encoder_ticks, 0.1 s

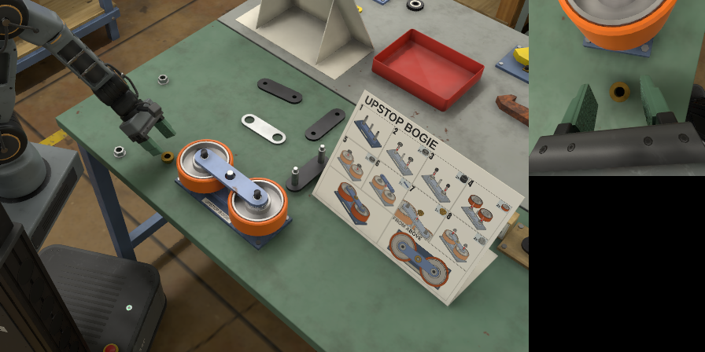R joints 45 13 142 -93 33 -39, 236 -318 73, -11 -65 -75, -98 17 0, 56. Torso joints 505. Base. Camera -725 -828 1229, 61 15 -78, 24 -97 0
2557,2197,3669,987,2420,1607,56,505,0,0,2048

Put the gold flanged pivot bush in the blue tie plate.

2567,2223,3661,951,2418,1640,56,505,0,0,2048
